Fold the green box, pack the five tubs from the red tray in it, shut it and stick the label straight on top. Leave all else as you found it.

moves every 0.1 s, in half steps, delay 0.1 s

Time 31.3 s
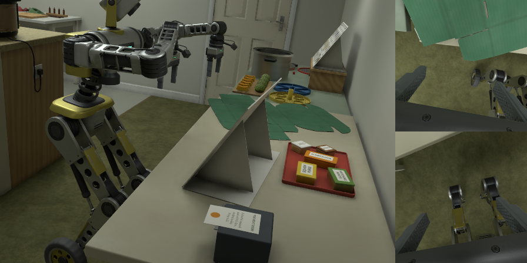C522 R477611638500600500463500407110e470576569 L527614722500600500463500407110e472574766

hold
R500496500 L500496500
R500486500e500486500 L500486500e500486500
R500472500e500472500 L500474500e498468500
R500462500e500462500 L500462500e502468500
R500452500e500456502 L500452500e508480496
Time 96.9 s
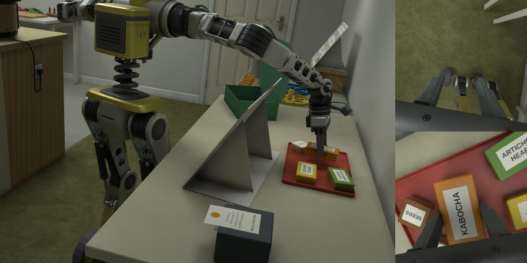C522 R615625552522597491460501409058e541544530 L439607715518598501583486447050e357557707

R505442592500494502500e527496517
R504470612500490500500e542498530
R496488620500488500500e546502534
R482496619500486500500
R464500614500486500500
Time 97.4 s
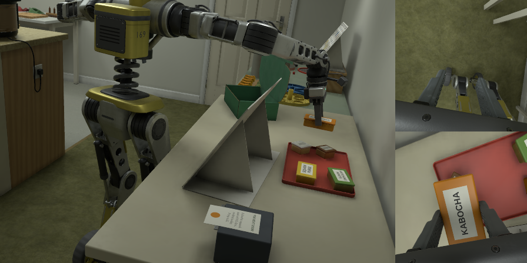C522 R615614580523597492467500406058e551544538 L439607715518598501583486447050e357557707

R446500607500486500500
R433500601502486502500
R425500594502486502500
R423500592500486502500
R423498592500486500500
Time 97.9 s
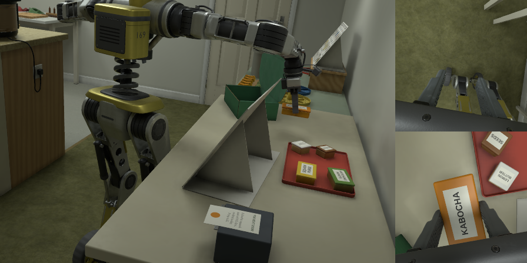C522 R597614608523597495480500402058e559544547 L439607715518598501583486447050e357557707

R429500596500486500500
R435500601500486500500
R448500607502486500500e549506591
R460500614502486500500e545502602
R474500617500486500500e538498614
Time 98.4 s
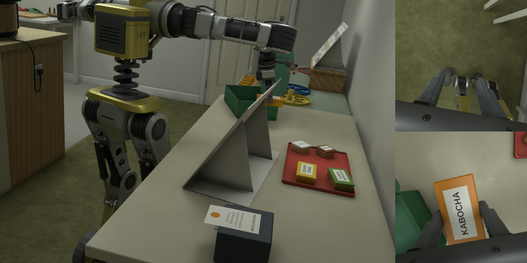C522 R579614636524597498493500400058e571545570 L439607715518598501583486447050e357557707

R482502619500484500500
R488500622502484500500
R488500620502486500500
R490500620502486500500
R490500622500486500500e486500611
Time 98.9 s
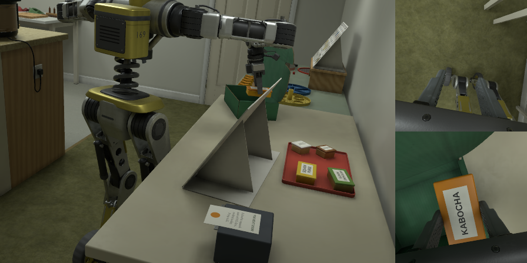C522 R574615669523597502507500400058e574547602 L439607715518598501583486447050e357557707

R490500622500488498500
R490500622502490498500
R490500620
R492500610
R494500568
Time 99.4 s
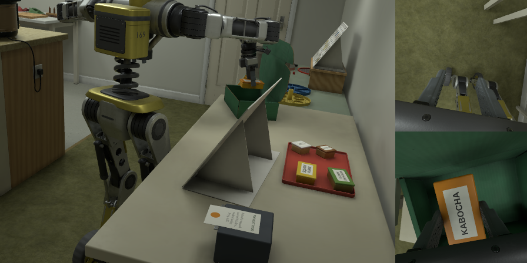C522 R570615703523597503515500401058e563549633 L439607715518598501583486447050e357557707

hold
hold
hold
R502500500
hold
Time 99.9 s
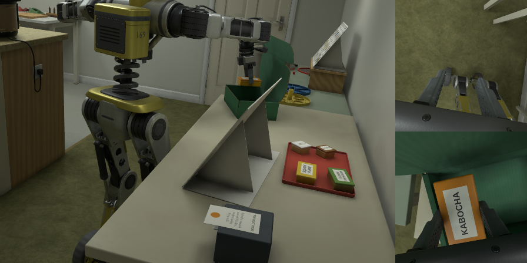C522 R570615708524597504516500401058e562549635 L439607715518598501583486447050e357557707

R506514500
R514540501
R518558503e489524511
R518562503e487526513
R514562503e485530513
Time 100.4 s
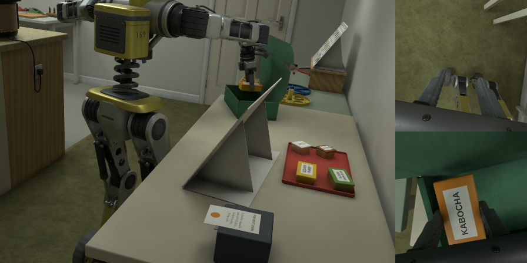C522 R573625709524597504515500401058e559554637 L439607715518598501583486447050e357557706

R508564500
R502554500
R500540500
R500522500
R500508500
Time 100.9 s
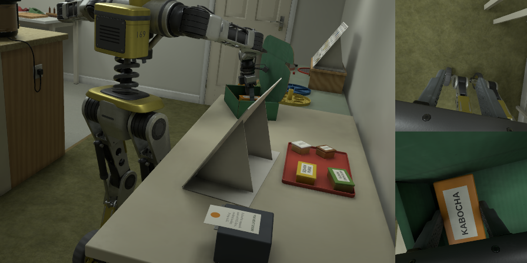C522 R575639709524597504516500401058e556562639 L439607715518598501583486447050e357557706

R500502500500500500510
R500500500500500500507
hold
hold
hold
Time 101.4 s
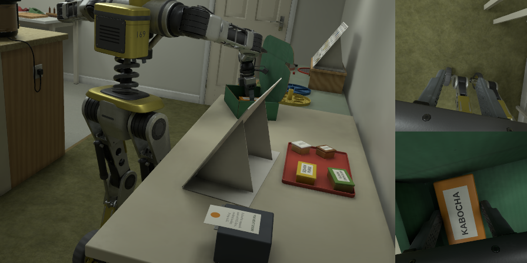C522 R575640709524597504516500401065e556562639 L439607715518598501583486447050e357557706

hold
R490444497
R481388489
R482378463e549428448
R488400431
R499442398
